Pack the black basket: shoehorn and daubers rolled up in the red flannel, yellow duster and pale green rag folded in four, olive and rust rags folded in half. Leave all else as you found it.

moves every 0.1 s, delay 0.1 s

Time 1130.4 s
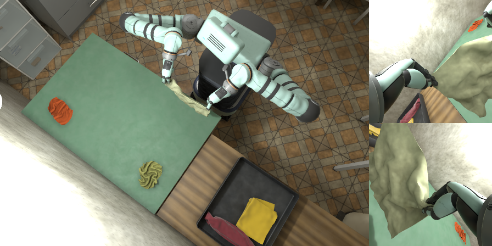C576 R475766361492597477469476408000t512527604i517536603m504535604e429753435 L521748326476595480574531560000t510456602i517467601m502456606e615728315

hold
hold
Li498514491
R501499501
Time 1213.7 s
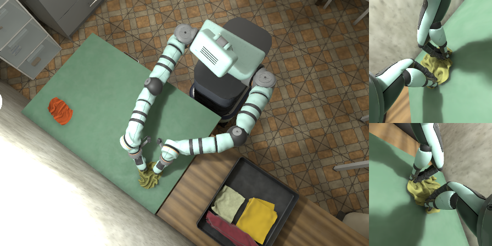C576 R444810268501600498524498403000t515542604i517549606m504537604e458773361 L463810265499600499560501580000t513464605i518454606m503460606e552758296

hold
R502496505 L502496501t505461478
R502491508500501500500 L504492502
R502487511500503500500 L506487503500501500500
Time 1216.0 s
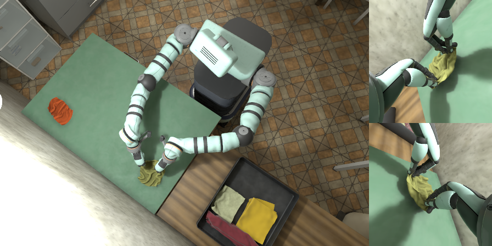C576 R444800273500600498517498401000t516545603i517551606m504531600e450775366 L466800266499600499563502578000t513464605i519454606m503460606e557752295

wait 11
R501489505498504500500 L502489501498502502500
R501480507496507500500 L503480500497504503500
R501476508495508500500 L503476500496505503500
R501476507494509499500 L503476499496504503500
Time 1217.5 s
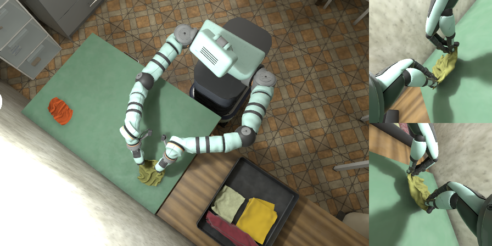C576 R444793275500600493509493401000t516545603i517552606m504531600e446775370 L467793265495600495566507574000t513463605i519454606m503460605e560750295

R501477507494509499500 L503476498497504504500
R500477506495508500500 L503477499497504504500
R500476506494508500500 L504476499496504504500
R501476506493508501500t503528482 L503476499495504505500
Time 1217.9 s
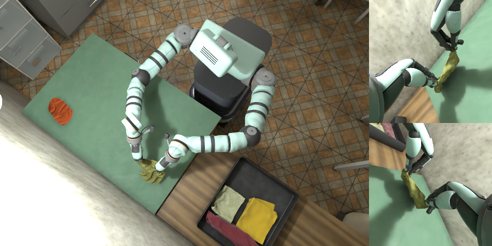C576 R444783277499599484495484401000t515546603i517552606m504529599e441774373 L468783264489599490570515570000t513463605i519454606m503460605e564747294

R501476506493507501500 L503477499495504506500
R501476506492507501500 L503477500495504506500
R500476506492507501500e494494506 L503476499495504506500
R501477505493507501500 L503476499495504506500
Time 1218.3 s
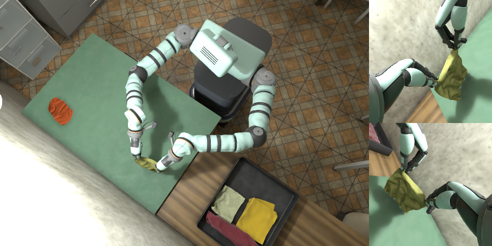C576 R444773278495596473485473405000t515546603i517553606m504529599e438772377 L468774263479596483572527564000t513463605i519454606m503460605e569745293

R501476505493507501500 L504476499495504506500
R501477505492507502500 L503477500495504506500e508495500
R500479505493507502500 L503478499495503505500e505497500
R500481505494506501500 L502481500496503504500e504500499
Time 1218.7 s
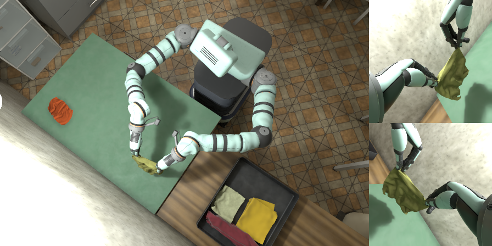C576 R443764280489593464475462411000t515546603i517552606m504529599e437769378 L469764262470593477573538557000t514463605i519454606m503460605e573742293

R501488503 L502489500498502503500
hold
hold
hold
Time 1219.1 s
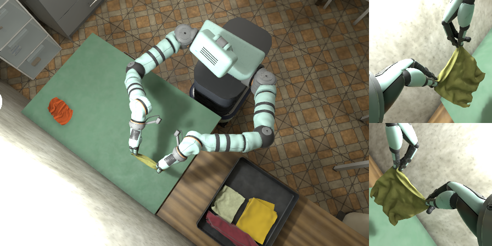C576 R443761280488592461473460412000t515546603i517552606m504529599e436769379 L469761262467591476573541555000t514463605i519454606m503460605e574742292

hold
hold
hold
hold
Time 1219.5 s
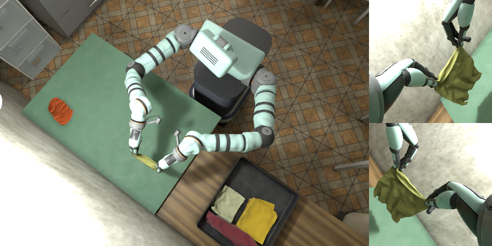C576 R443761280488592461473460412000t515546602i517552606m504529599e436769379 L469761262468591476573540555000t514463605i519454606m503460605e575742292

hold
hold
hold
hold
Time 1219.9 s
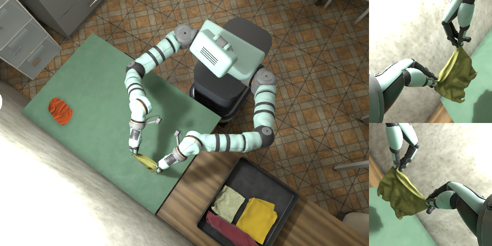C576 R443761280488592461473460412000t515546603i517552606m504529599e436769379 L469761262468591476573540555000t514463605i519454606m503460605e574742292

hold
hold
hold
hold
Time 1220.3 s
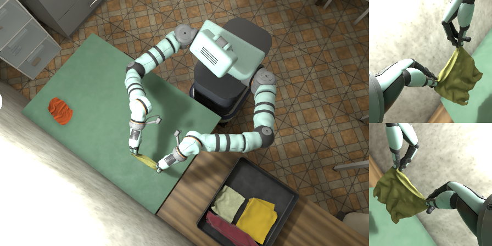C576 R443761280488592461473460412000t515546603i517552606m504529599e436769379 L469761262468591476573540555000t514463605i519454606m503460605e574742292

hold
hold
hold
hold
